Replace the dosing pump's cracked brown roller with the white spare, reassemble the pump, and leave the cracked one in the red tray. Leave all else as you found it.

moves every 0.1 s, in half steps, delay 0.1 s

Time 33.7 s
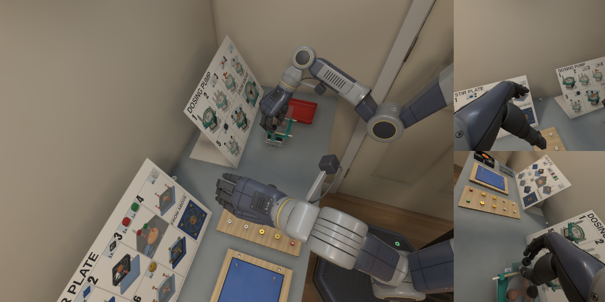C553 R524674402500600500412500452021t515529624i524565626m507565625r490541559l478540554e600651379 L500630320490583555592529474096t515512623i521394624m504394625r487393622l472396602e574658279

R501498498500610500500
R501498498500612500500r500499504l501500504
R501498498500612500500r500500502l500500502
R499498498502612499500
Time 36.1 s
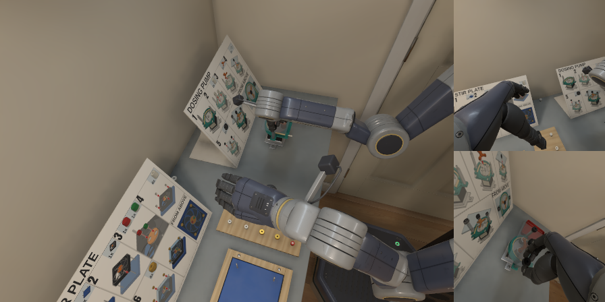C553 R523673401500600500527500596013t516532624i523561625m506561625r490540563l479539557e591643357 L500630320490583555592529474096t515512623i521394624m504394625r487393622l472396602e574658279

R504498501500390500500t500506499i500496499r500500497l500500498
R504500501500388500500t500508498i500495499m500497499l500500498
R504500501500388500500i499494498m500496499r500500497l500501498
R502498501500388500500t499509497l500501498
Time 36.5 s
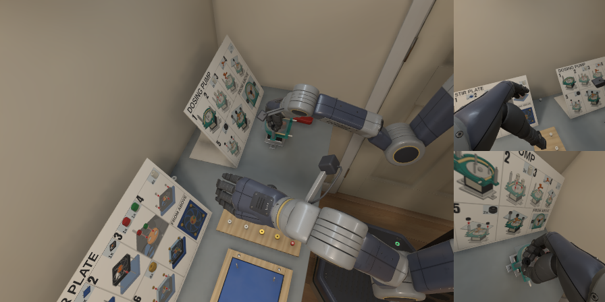C553 R524673401500600500447500585013t516533624i524561626m506561625r490540560l479540554e607655362 L500630320490583555592529474096t515512623i521394624m504394625r487393622l472396602e574658279

R502500501500390500500m500496498r500501497l500501498e532518527
R502500501500390500500l500501498
R502498501498388501500
R502498501498388501500r499501499l500501499
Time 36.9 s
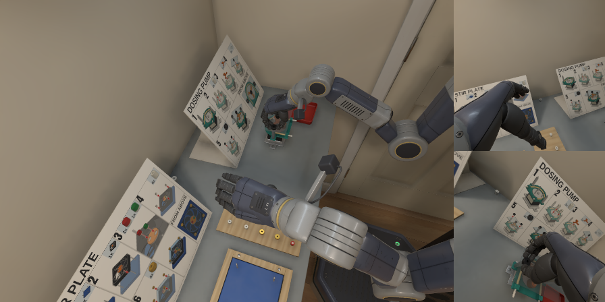C553 R524673402501600501402501518012t516533624i524560625m506561625r491541557l478541552e611657369 L500630320490583555592529474096t515512623i521394624m504394625r487393622l472396602e574658279

R502500501498388501500
R501498502498388501500
R501498502498388501500r500501499
R501498502498388501500e431442560
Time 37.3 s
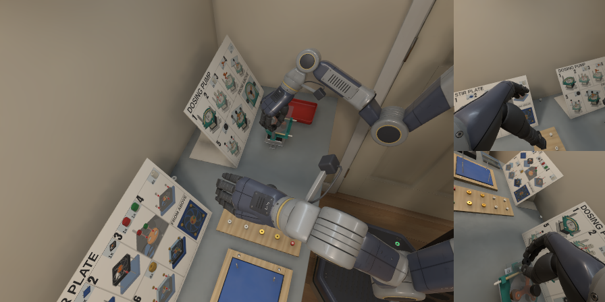C553 R523673402501600500421501439012t515533624i524560625m506560624r490542557l478542551e599650380 L500630320490583555592529474096t515512623i521394624m504394625r487393622l472396602e574658279

R500498500498388501500
R500498500501388502500
R500498500501390502500
R502498499500398500500
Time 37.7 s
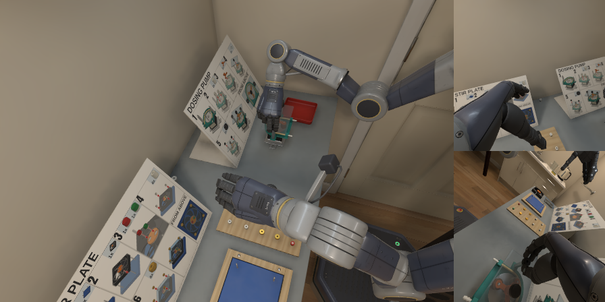C553 R523673402500600500492500400012t516533624i524560625m506560624r490542556l478542551e586635393 L500630320490583555592529474096t515512623i521394624m504394625r487393622l472396602e574658279

R502496499500434500500
hold
R502498499
Rt498507498m500498500r500501499
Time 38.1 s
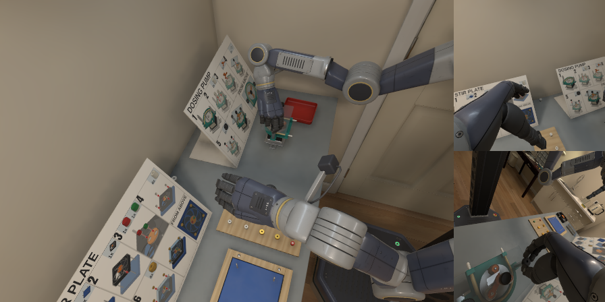C553 R523673402500600500521500402012t516533624i524560625m506560624r490542556l478542551e582628396 L500630320490583555592529474096t515512623i521394624m504394625r487393622l472396602e574658279

Rt498504499i500497499m500499500
R502498499500502500500t499502500i500499500m500499500r499500500
R502498499500508500500t501499500i500501500m500500499r500499500
R502498499500524500500t501498500i500502500m500502499
